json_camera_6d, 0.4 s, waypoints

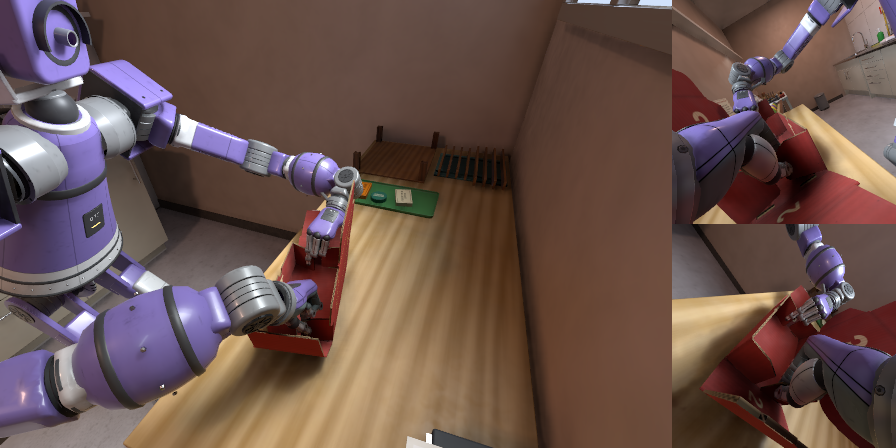R -55 196 589, 29 80 53, 17 -59 79, 0, tips 15 40 124, 17 52 125, 6 43 66, -10 41 58. L -62 89 758, -26 93 26, 30 -17 94, 0, tips 14 -41 123, 16 -53 125, 7 -45 63, -10 -43 55. Base. Camera 1372, -2 -81 -59
{"right": {"position": [-0.055, 0.196, 0.589], "rotation": [-0.941, 0.142, 0.308, 0.171, -0.585, 0.792], "gripper": 0.000, "thumb": [0.015, 0.040, 0.124], "index": [0.017, 0.052, 0.125], "middle": [0.006, 0.043, 0.066], "ring": [-0.010, 0.041, 0.058]}, "left": {"position": [-0.062, 0.089, 0.758], "rotation": [-0.917, -0.322, 0.235, 0.301, -0.175, 0.937], "gripper": 0.000, "thumb": [0.014, -0.041, 0.123], "index": [0.016, -0.053, 0.125], "middle": [0.007, -0.045, 0.063], "ring": [-0.010, -0.043, 0.055]}, "base": [0.000, 0.000, 0.000]}

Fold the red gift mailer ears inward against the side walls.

{"right": {"position": [-0.055, 0.197, 0.594], "rotation": [-0.942, 0.141, 0.305, 0.170, -0.584, 0.794], "gripper": 0.000, "thumb": [0.019, 0.069, 0.110], "index": [0.023, 0.022, 0.109], "middle": [0.006, 0.044, 0.064], "ring": [-0.010, 0.041, 0.057]}, "left": {"position": [-0.063, 0.095, 0.764], "rotation": [-0.909, -0.362, 0.205, 0.276, -0.156, 0.948], "gripper": 0.001, "thumb": [0.019, -0.069, 0.110], "index": [0.023, -0.023, 0.109], "middle": [0.007, -0.045, 0.063], "ring": [-0.010, -0.042, 0.056]}, "base": [0.000, 0.000, 0.000]}
